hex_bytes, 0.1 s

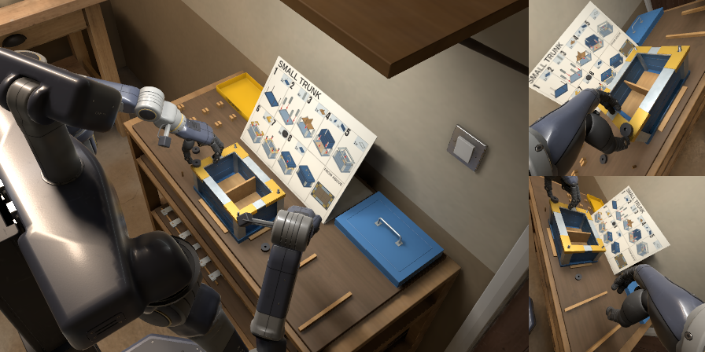R 65 1004 665, 0 100 0, 25 0 97, 34, tips 15 22 124, 23 71 126, 7 72 125, -10 40 66, -21 39 59. L -175 1080 991, 0 100 0, -99 0 -16, 53, tips 15 -13 124, 24 -80 125, 6 -80 125, -10 -40 66, -22 -39 60. Base. Camera 1222, 0 76 65, 100 0 0

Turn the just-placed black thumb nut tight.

800800800800800800A4B8008008008008008008008008008008008008008008007EC7BA804800800800913800800800800800800800800800800800800800800800800800800
